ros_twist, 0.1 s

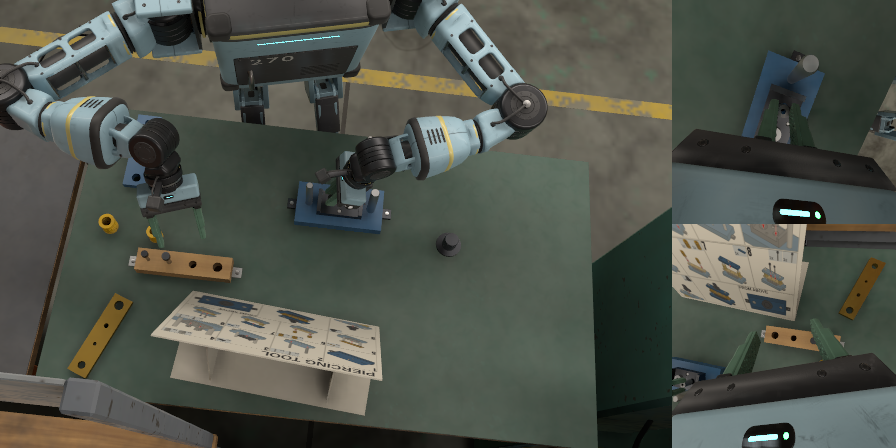R 461 -280 1070, 58 5 -81, 8 -100 0, 71. L 367 42 937, -5 -37 -93, -99 13 0, 17. Base. Camera 931 -120 2349, -33 11 -94, 16 99 5

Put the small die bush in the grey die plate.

right_twist: {linear: {x: 0.000, y: 0.000, z: 0.000}, angular: {x: 0.00, y: 0.00, z: 0.00}}
right_gripper: {position: 0.071}
left_twist: {linear: {x: 0.000, y: 0.003, z: -0.022}, angular: {x: 0.00, y: 0.00, z: 0.00}}
left_gripper: {position: 0.000}
cmd_vel: {linear: {x: 0.000, y: 0.000}, angular: {z: 0.00}}
